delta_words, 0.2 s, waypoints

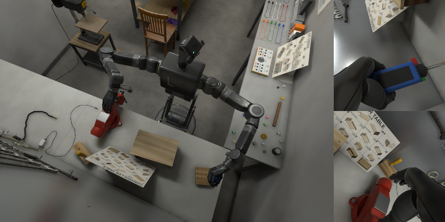R -370 1047 506, -16 98 7, -41 0 -91, 96, tips 15 -12 123, 21 105 124, 4 106 125, -13 107 121, -28 104 102. L 277 1124 12, -12 51 -85, 99 4 -12, 8, tips 12 -33 123, 20 -63 124, 5 -48 123, -12 -54 121, -28 -55 109. Base. Camera 1380, -1 91 41, 100 1 0

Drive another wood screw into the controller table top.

R right 0 cw 1 close 1t500500500i500499500m500500500r500500500l499502499 L right 26 down 26 near 20 ccw 5 tipright 1 close 8t499489497i501508499m500501499r500501500l500499500 B500500501
